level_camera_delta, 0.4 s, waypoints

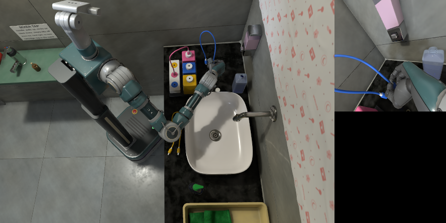R 148 1187 791, -28 51 81, 96 17 23, 0, tips 18 38 105, 19 54 107, 6 45 62, -10 43 55, -22 42 51. Base. Camera 1348, -9 92 38, 100 10 0

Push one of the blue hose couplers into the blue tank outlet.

R439434437522488503500t504524483i505477482m500500501r500500500l500500500 B500500500
